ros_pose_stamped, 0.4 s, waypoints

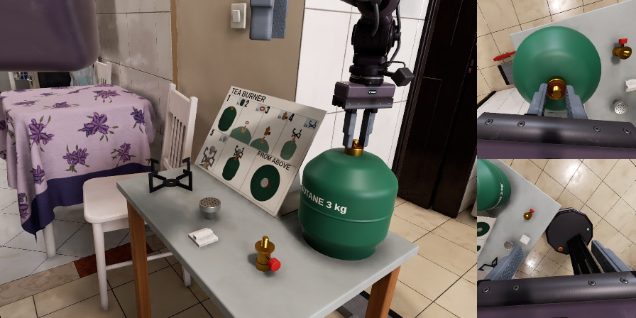R 323 -81 452, 0 0 -100, -56 -83 0, 110. L 621 90 240, 0 0 -100, -100 6 0, 28. Camera 147 -447 450, 34 87 -36, 94 -35 4
right_pose: {position: {x: 0.3225, y: -0.0809, z: 0.4523}, orientation: {x: -0.956, y: 0.294, z: 0.002, w: 0.001}}
right_gripper: {position: 0.1100}
left_pose: {position: {x: 0.6205, y: 0.0904, z: 0.2400}, orientation: {x: 0.685, y: -0.729, z: 0.001, w: 0.001}}
left_gripper: {position: 0.0282}

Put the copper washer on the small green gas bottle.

right_pose: {position: {x: 0.3223, y: -0.0809, z: 0.4524}, orientation: {x: -0.956, y: 0.294, z: 0.002, w: 0.001}}
left_pose: {position: {x: 0.6205, y: 0.0903, z: 0.2402}, orientation: {x: 0.685, y: -0.729, z: 0.001, w: 0.001}}
left_gripper: {position: 0.0582}
